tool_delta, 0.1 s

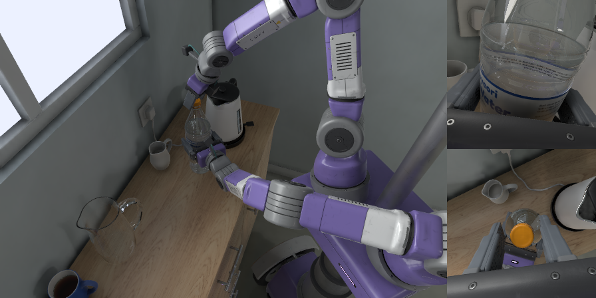R -89 631 774, -34 91 25, 57 -2 82, 48. L -91 808 782, -49 11 86, 87 0 50, 90. Camera 951, 0 74 67, 100 0 0

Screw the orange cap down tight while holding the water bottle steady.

R498500501502483494500 L500500500500500500490
